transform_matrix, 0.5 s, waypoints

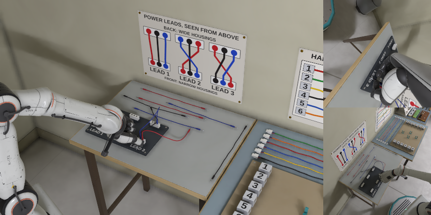R 578 68 814, 63 -23 -74, -6 93 -35, 5, tips 24 47 154, 26 86 156, 9 62 105, -14 57 94, -31 56 84. Base. Camera -66 -1007 2030, 45 62 -64, 78 -62 -6
matrix: -0.771 -0.061 0.634 0.578 -0.267 0.935 -0.235 0.068 -0.578 -0.350 -0.737 0.814; gripper: 0.005; thumb: 0.024 0.047 0.154; index: 0.026 0.086 0.156; middle: 0.009 0.062 0.105; ring: -0.014 0.057 0.094; little: -0.031 0.056 0.084
base: 0.000 0.000 0.000

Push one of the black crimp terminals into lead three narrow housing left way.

matrix: -0.776 -0.051 0.628 0.578 -0.258 0.935 -0.244 0.068 -0.575 -0.351 -0.739 0.814; gripper: 0.000; thumb: 0.024 0.053 0.154; index: 0.026 0.081 0.156; middle: 0.009 0.061 0.105; ring: -0.014 0.057 0.093; little: -0.030 0.056 0.084
